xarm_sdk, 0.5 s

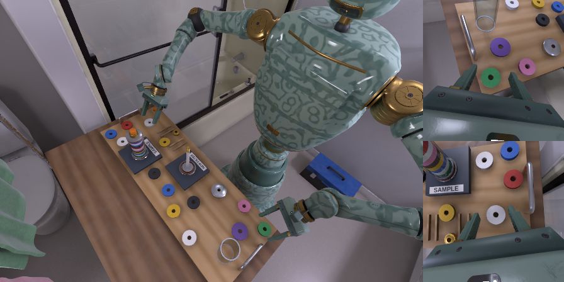R 466 -434 894, 52 9 -85, 17 -99 -1, 62. L 417 227 890, 59 -31 -74, -49 -87 -2, 71. Base. Camera 734 177 1597, -46 -38 -80, -74 67 11
right.set_servo_cartesian([465.7, -433.7, 894.2, -179.5, -32.2, 9.4])
right.set_gripper_position(482)
left.set_servo_cartesian([416.8, 227.2, 889.9, -178.4, -41.9, -30.4])
left.set_gripper_position(545)
base.move(0.0, 0.0, 0.0)

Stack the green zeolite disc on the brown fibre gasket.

right.set_servo_cartesian([465.9, -433.8, 894.0, -179.5, -32.2, 9.4])
left.set_servo_cartesian([417.3, 228.2, 872.2, -178.4, -41.9, -30.4])
left.set_gripper_position(483)
base.move(0.1, -0.1, 0.0)
